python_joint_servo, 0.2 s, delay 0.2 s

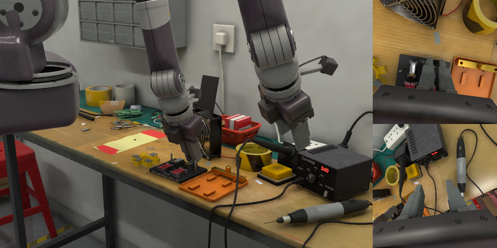R joints 20 38 19 105 103 26 66, 518 -260 176, 50 26 -82, -1 -95 -31, 44. L joints -32 48 38 83 -102 20 -26, 458 33 42, 39 16 -91, 36 -93 -1, 10. Torso joints 750. Base. Camera -43 -890 451, 44 85 -30, 89 -46 0
right.servo_j([0.357, 0.658, 0.331, 1.831, 1.802, 0.448, 1.148])
right.gripper.move(0.044)
left.servo_j([-0.552, 0.841, 0.662, 1.452, -1.789, 0.354, -0.462])
left.gripper.move(0.010)
torso.move(0.750)
base.move(0.000, 0.000, 0.000)

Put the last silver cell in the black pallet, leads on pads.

right.servo_j([0.357, 0.660, 0.329, 1.830, 1.799, 0.448, 1.151])
left.servo_j([-0.554, 0.856, 0.661, 1.438, -1.789, 0.354, -0.459])
left.gripper.move(0.009)
